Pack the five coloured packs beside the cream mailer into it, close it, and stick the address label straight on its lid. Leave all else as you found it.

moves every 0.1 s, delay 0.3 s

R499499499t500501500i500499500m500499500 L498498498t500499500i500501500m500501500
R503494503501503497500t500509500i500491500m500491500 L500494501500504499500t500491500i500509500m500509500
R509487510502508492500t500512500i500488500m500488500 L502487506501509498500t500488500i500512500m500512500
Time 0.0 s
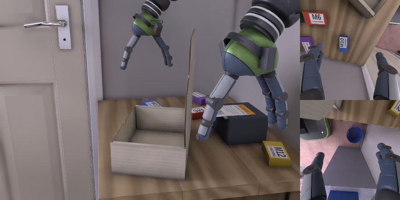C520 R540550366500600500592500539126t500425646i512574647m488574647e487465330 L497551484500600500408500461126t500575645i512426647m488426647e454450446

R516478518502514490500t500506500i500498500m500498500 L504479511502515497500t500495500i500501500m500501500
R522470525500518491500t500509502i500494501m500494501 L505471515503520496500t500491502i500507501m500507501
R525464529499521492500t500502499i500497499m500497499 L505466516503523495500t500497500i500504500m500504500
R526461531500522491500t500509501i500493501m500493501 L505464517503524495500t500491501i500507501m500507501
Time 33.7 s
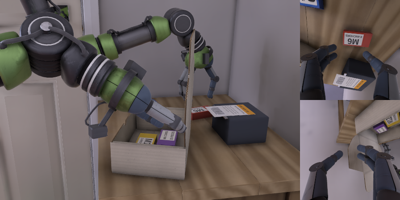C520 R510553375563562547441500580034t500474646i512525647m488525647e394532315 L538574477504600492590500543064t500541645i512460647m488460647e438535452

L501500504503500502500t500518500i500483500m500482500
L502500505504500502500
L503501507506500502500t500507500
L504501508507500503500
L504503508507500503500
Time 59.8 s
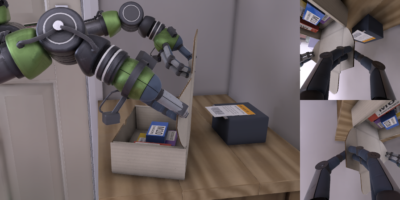C520 R515550382565561545443500582001t500489643i512504645m488512645e389539346 L526550460549561438579500562002t500511643i512496645m488489645e402532463

R478500522501512498500 L472500486498488498500
R480500527501512497500t500517492i500484491m500490495 L472500480498488498500
R485501530501512497500i500483491m500492497 L475500476498488498500t500484493i500515492m500508497
R490501532501512497500i500482490m500495498 L480501472498488498500
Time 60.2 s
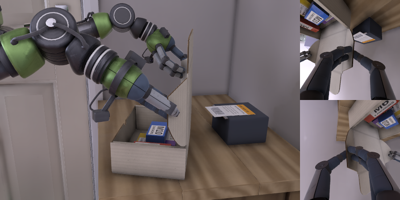C520 R509551386570560539451500587000t500490643i512503645m488507644e386539343 L520551458556560443572500570000t500510642i512497644m488493644e393535460

R494501530501511497500 L484501473498489497500i500518490m500504498
R496502524501509497500i500479488m500498499 L488501478498491497500
R497502518i500477486 L492501484t500485494i500522488m500502499
L495501490
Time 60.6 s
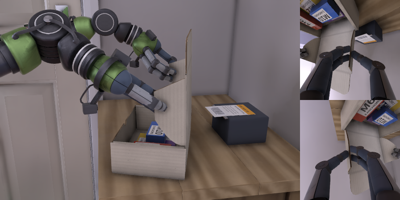C520 R505551394576557529464500593000t500490643i512506646m488504643e389539343 L514551451564558450562500579000t500510642i512494646m488496643e383538456

Li500524486
hold
Rt500516493i500475485m500499500
L499500496500501500500
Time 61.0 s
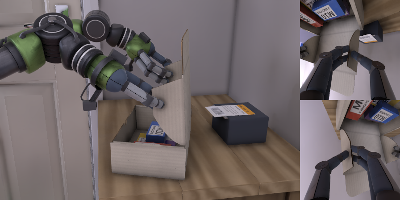C520 R505552397579555525470500595000t500490643i512507647m488504643e391539345 L512551448568556453557500582000t500510643i512492647m488496643e379538455

Li500525485m500501500
Ri500474484m500499500
hold
R498501504 L498501497t500485494i500526484
R495503505500499499500 L495503499500502499500
R490508506500499498500 L490508500499503498500
R483515507501499496500i500473482m500501500 L483515501498503497500
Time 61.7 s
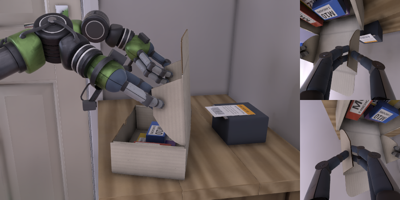C520 R504552397579555525470500595000t500490643i512507647m488504644e391539345 L512552448569555453557500583000t500510643i512492647m488496643e379538455

R478521508501498495500 L478521502497502496500t500486494i500527483m500500499
R477527508501498495500t500515494i500474483 L476526502497502495500
R478530507501497495500t500513495m500492495 L478529502497502495500
R481531505501497495500 L481531502497502495500
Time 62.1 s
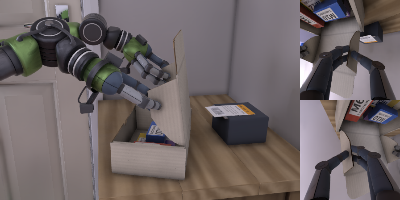C520 R502554398582552525471500596000t500490643i512507647m488505644e388539342 L509554448570553451557500582000t500510642i512492647m488496643e374539455

R484530503501496496500i500472481m500493496 L485529503497502496500t500487495i500528482m500501501
R488525501501496497500 L489524503498503497500
R492518500 L493518502t500493498i500517491m500501500
R495511500 L496510502t500499500i500501499m500500499
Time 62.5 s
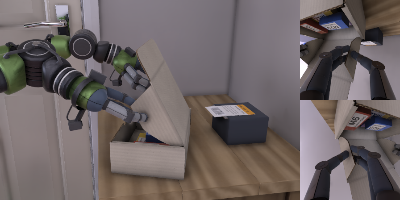C520 R495562399585546526471500596000t500490643i512507647m488504642e385538336 L503562450572546449558499582000t500509642i512492647m488495643e366539454

R497506501 Lt500502500i500498500m500499499
Lt500503500i500497500m500497499
Lt500504500i500497500m500496500
Lt500507501i500493500m500494501
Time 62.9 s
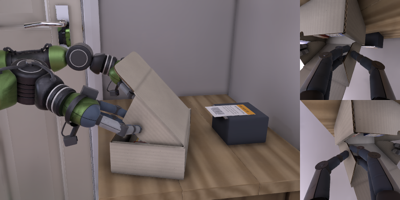C520 R493567399586543528469500595000t500490643i512506647m488504642e383538334 L501567451572544447559499580000t500510642i512491648m488494644e364539454

Lt500509502i500491499m500492502
Lt500510503i500493499m500492502
Lt500509503m500494502
Lt500504502m500496502
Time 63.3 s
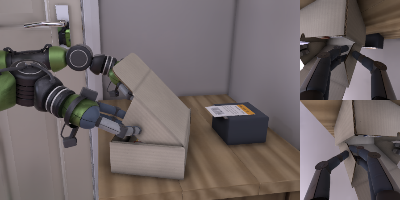C520 R493567399586543529468500595000t500490643i512506647m488504642e383538334 L500567451572544447560499580014t500518643i512485647m488488644e364539454

Rt500512496i500473481m500493497 Lt500498500
Lt500495500
L500500501
hold
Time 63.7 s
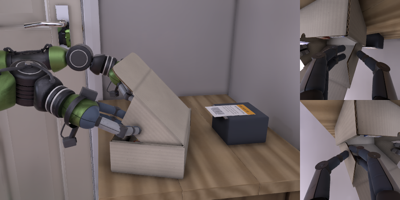C520 R493567399586543529468500595000t500490643i512506646m488504642e383538334 L500567451572544447560499580026t500524646i512481647m488482646e364539454

hold
hold
Lt500499499
hold
hold
L499500501
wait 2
L499499500499500500500
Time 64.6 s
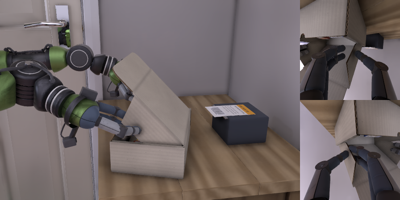C520 R493567399586543529468500595000t500490643i512506646m488504642e383538334 L501568451572544447560499580022t500520645i512481647m488481647e365539454

hold
hold
hold
L485500503
L471499505
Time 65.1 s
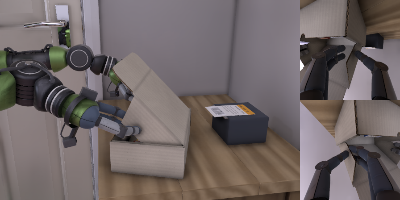C520 R493567399586543529468500595000t500490643i512506646m488504642e383538334 L500568451572544446560500580022t500520645i512481647m488481647e365539454

L462497507496498502500
L461493506491496504500t500500501
L467490504485494506500
L474487502482493508500
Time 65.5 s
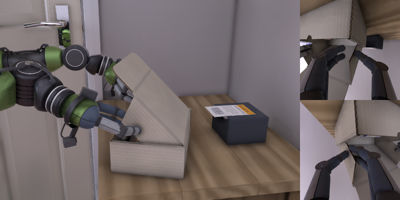C520 R493567399586543529468500595000t500490643i512506646m488504642e383538334 L493567452572544446559502581022t500520645i512481647m488481647e358539453

L480485501480492509500
L483484499479491509500
L486483498479491509500
L488482497479490509500
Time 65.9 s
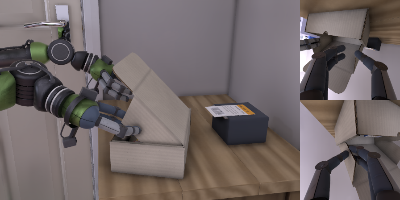C520 R493567399586543529468500595000t500490643i512506646m488504643e383538334 L485564453573540444553519583022t500520646i512481647m488481647e351538451

L490481496479490509500
L491480494479490509500
L492480492479490509500
L493481491479490509500
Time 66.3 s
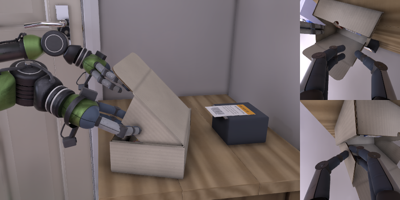C520 R493567399586543529468500595000t500490643i512506646m488504643e383538334 L481558452576533443541543580022t500520646i512481647m488481647e348537450

L494481490479490509500
L494481488480490509500
L494481487480489509500
L495482487480489509500
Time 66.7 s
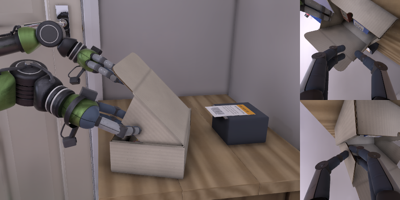C520 R493567399586543529468500595000t500490643i512506646m488504643e383538334 L479552449579527445528564572022t500520646i512481647m488481647e346537450

L495483486480488509500
L496484485481488509500
L496484484481487509500
L498484484481487509500
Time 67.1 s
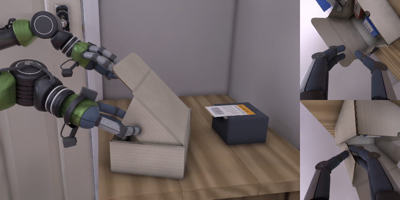C520 R493567399586543529468500595000t500490643i512506646m488504643e383538334 L477546445583523450513580558022t500520646i512481647m488481647e345537451

L499484483481487509500
L500485481482487510500
L501485480482486510500
L502485478482486510500
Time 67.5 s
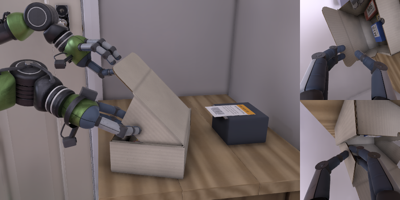C520 R493567399586543529468500595000t500490643i512506646m488504643e383538334 L477541439588521458496592538022t500520646i512481647m488481647e346537453

L503484477482485509500
L504486477483486509500
L509494479486488508500
L515503483490491506500t500495500i500504500m500504500
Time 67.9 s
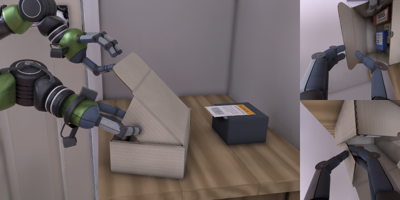C520 R493567399586543529468500595000t500490643i512506646m488504643e383538334 L478536433592523468482597517022t500520646i512481647m488481647e350538456

L520513488t500494500i500505500m500505500
L521517492t500494500i500505500m500505500
L516514496t500494500i500505500m500505500
Lt500494500i500505500m500505500
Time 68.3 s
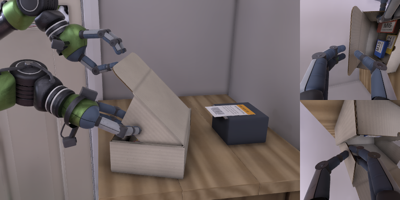C520 R493567399586543529468500595000t500490643i512506646m488504643e383538334 L482536428593526475475597505015t500516646i512483647m488484647e357539456

Lt500494500i500506500m500506500
Lt500494500i500501500m500506500
Lt500495497i500504498m500504498
Lt500488493i500511495m500510495
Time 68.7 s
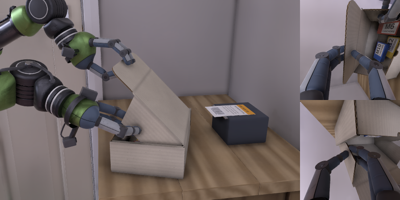C520 R493567399586543529468500595000t500490643i512506646m488504643e383538334 L486540427593526475475597504003t500509646i512488647m488489647e360539455

Lt500481488i500517492m500516491
Lt500480488i500518492m500517491
L499500500499500499500m500517492
L498501500499500497500
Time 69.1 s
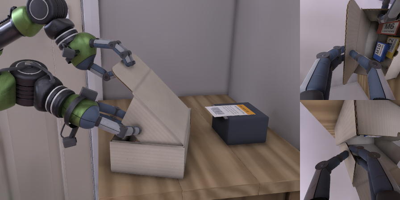C520 R493567399586543529468500595000t500490643i512506646m488504643e383538334 L487540427593526475474597505000t500506644i512490646m488491646e360539455

L497502501498500493500
L495506501498500488500
L493510502497500483500
L491516502497500480500
L490521502496500479500
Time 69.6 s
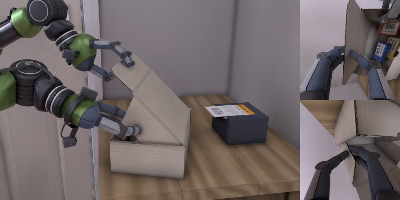C520 R493567399586543529468500595000t500490643i512506646m488504643e383538334 L486541427595520475480598503000t500505644i512490646m488491646e356539456

L491525502496500480500
L494526501497500482500t500483491i500518492m500518491
L496524501498500487500
Rt500509498i500479488m500495498 L499518500
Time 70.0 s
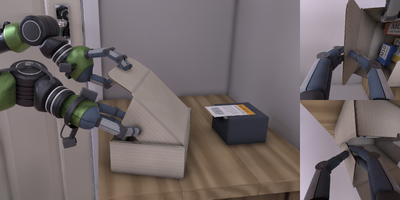C520 R492568399585544529468500595000t500490643i512506646m488504643e383538334 L484544427597501474499600500000t500505643i512489646m488491646e346537458

Rt500503499i500492496m500498499 L499509500
R500500500t500499500i500501500m500501500 L499500500500500501500
Rt500498500i500502500m500502500 L499493500
R500499499t500497500i500503500m500503500 L500489500500500503500
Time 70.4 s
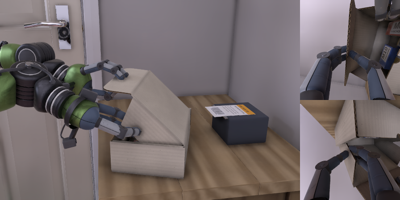C520 R493568399585544529468500595000t500489644i512506647m488505643e383538334 L483550427596486474514599498000t500505644i512491646m488491646e343536459

Rt500496500i500504499m500504500 L501488500501500504500
R497500499t500492501i500510500m500508502 L501489500
R484500502i500509500m500509503
R471500503501500501500t500497501m500508502 L500495500500500501500
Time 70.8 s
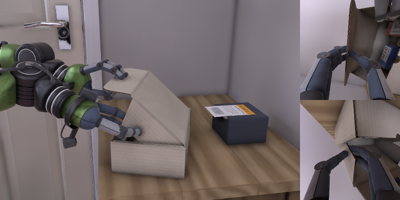C520 R493567399585544529467500595005t500486644i512509647m488507643e383538334 L483548427596488474512599498000t500505644i512491646m488491646e343536459

R464496498503498504500i500503500m500505502
R466492490506496509500t500496501i500506500m500508501
R476487480509494514500t500487501i500514500m500515501
R488482473512494518500t500487500i500513500m500514500
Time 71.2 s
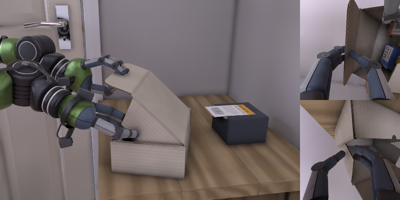C520 R488568399585544529467499595020t500480645i512518647m488516646e382537330 L484546427596491474509600499000t500505644i512490646m488491646e344537458

R502480470513496520500m500510500
R515479470513498521500t500496500i500504500
R529480473512500521500
R540482476512500521500 L499500500
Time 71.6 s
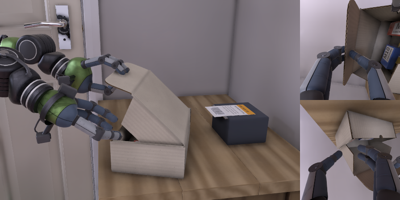C520 R481564393575554538464485592044t500468645i512530647m488530647e372534326 L484546427596491474509600499000t500505644i512490646m488491646e344537458

R549485483512499522500
R555487490512497522500
R558489502512496522500
R558491514512496522500
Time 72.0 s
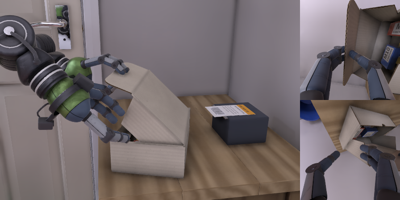C520 R490559385561565546469465589049t500466646i512532647m488533647e378538340 L484546427596491474509600499000t500505644i512490646m488491646e344537458

R555494530511496522500 Lt500483491i500518491m500518491
R550499543510497522500
R544505554509497521500
R538510561508498520500
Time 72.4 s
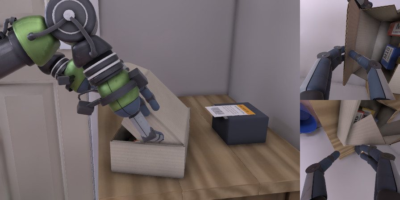C520 R508557387542571557477448582049t500466646i512532647m488533647e406539350 L484546427596491474509600499000t500505644i512490646m488491646e344537458

R533515564507498520500
R528518564507499520500
R522521557507499519500
R515524546506499516500
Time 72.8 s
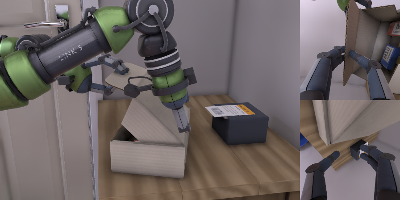C520 R521559404523573565488436576049t500466646i512532647m488533647e430532359 L484546427596491474509600499000t500505644i512490646m488491646e344537458

R507526530504500511500
R500527516
R497520507
hold
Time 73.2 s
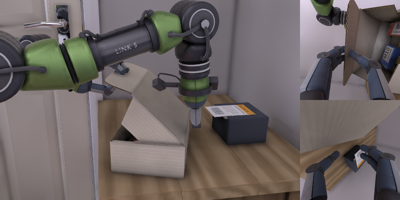C520 R528567423506571570502430571049t500466646i512532647m488533647e444523366 L484546427596491474509600499000t500505644i512490646m488491646e343536459

hold
hold
Lt500484492i500519490
hold
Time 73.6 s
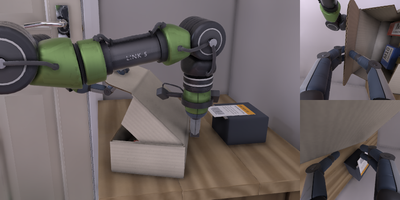C520 R527572425505571570503429571049t500466646i512532647m488533647e444523367 L484546427596491474509600499000t500505644i512490646m488491646e343537459

hold
R496500501500499500500 L499502500500499499500
R494500502 L498504500500499498500
R494499503 L497509500499499497500
R496499502 L497513500499500497500
L498517500499500497500
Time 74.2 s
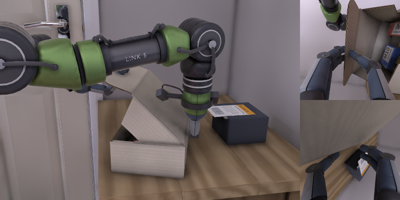C520 R527572425505571570503429571049t500466646i512532647m488533647e444523367 L483546427596491475509600499000t500505644i512490646m488491646e343536459

L499519500500500497500
L501519500
L503518499501500501500
L506516499
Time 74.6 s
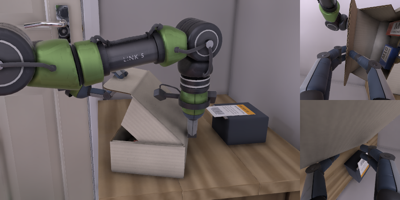C520 R526572425505571570503430571050t500465646i512532647m488533647e443523367 L483549428596487475512599498000t500505644i512491646m488491646e342536459

L508514498501500504500t500487494i500512495m500514494
L508512498501500509500t500495498i500504499m500505499
Rt500501499 L507509498502499516500t500500499i500499500m500499500
L505507498503498520500t500500498i500497500m500499500
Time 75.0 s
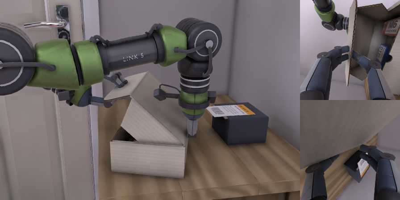C520 R526572425505571570502430571050t500465646i512532647m488533647e443523367 L483554427596487475513599498000t500507645i512492645m488492645e343536459

L503506498504497522500t500497498i500501500m500502500
Rt500502500 L502506499505497523500t500498499i500501500m500503500
R498499500500499500500 L501508499505496524500t500504499i500497500m500500499
R497499500500496497500 L500509499505496524500t500511498i500490499m500494499
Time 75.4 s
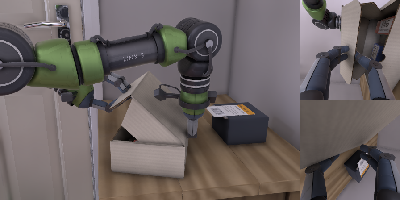C520 R526572425505571570502430571050t500465645i512532647m488533647e443523367 L485557427597504477496600500008t500511646i512487646m488485647e347537458

R495499501500493494500 L500509499505497523500t500505497i500496499m500501498
R494499501499491491500t500502500 L498508500504498520500t500511498i500490500m500496499
R493499501499490490500t500502500 L497509500503499518500t500507500i500494500m500497499
R494499501499490490500 L496510501503500517500t500506501m500494499
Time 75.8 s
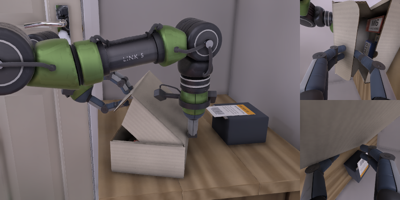C520 R526572425504571571498429571049t500466645i512532647m488533647e443524366 L485560427594528482472596504026t500520645i512479646m488476647e354538457

R494499501499491491500 L497510501502500515500i500499500
R495500501500493494500 L498508500502500511500
R496500500 Li500501501m500501501
hold
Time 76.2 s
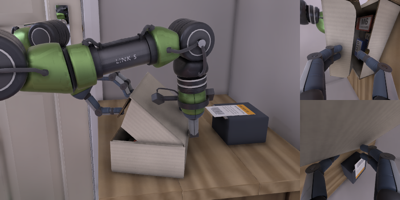C520 R524572425505571570483431570050t500466645i512533647m488533647e439526366 L483563427588545484456589507039t500528645i512473646m488469645e360539456

L500501500m500501502
Lm500502502
hold
R498501500499499499500 L500502500t500503500i500497500m500499501
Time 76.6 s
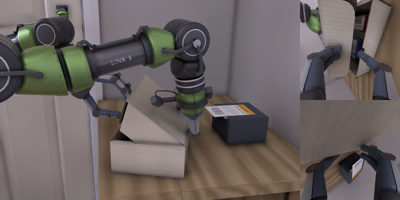C520 R524572425504570571479431570050t500466645i512534647m488533647e438527365 L483565427586549484452587507039t500528645i512473647m488470646e361539455

R497501500499497497500 L498506501
R496501501499494494500 L496512503t500504501i500496500m500497501
R494501501499491491500t500501500 L495519503m500497501
R493501500499489489500i500498499 L494523503t500501500
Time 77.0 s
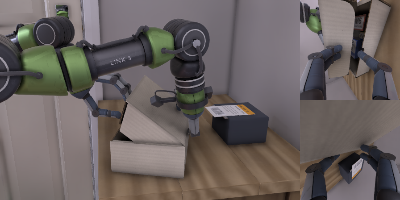C520 R524572425505571571478432570050t500466645i512534647m488533647e438527365 L482565427586549484451587508041t500529645i512472647m488470647e361539455

R493502500499488489500 L495523502
R493502499498488489500t500499500 L495522501
R494502499498488489500 L495520501m500497500
R494503499499489489500i500497500 L493517501
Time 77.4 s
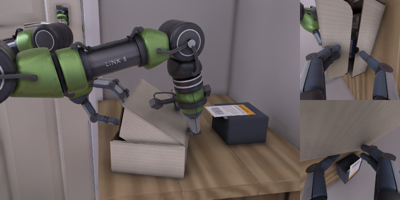C520 R523572426505570571464435567049t500467645i512534646m488533647e434529364 L480571428586549484451587508046t500532646i512469647m488469647e358539456

R495505499499492492500 L486511502
R496507499 L478502504
R497510499i500496500 L470486508m500499500
R496512500 L467473514t500496500i500505500m500504500
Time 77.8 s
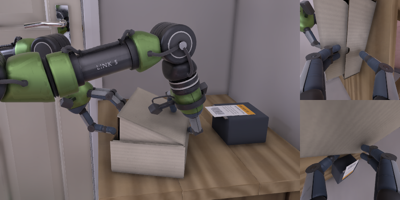C520 R522572426505570571450440562050t500466645i512535646m488533647e431530363 L478577429585550484451587508046t500532645i512469647m488467647e355539457

R494509503499498500500i500494500 L476470530500498502500t500488500i500513500m500512500
R491506508499496500500i500493500 L488474546501496503500t500488500m500512500
R486504514499494500500i500493500 L500482551501494503500t500495500i500506500m500512500
R482504519499493500500 L506488548501494502500t500496500i500504500m500505500
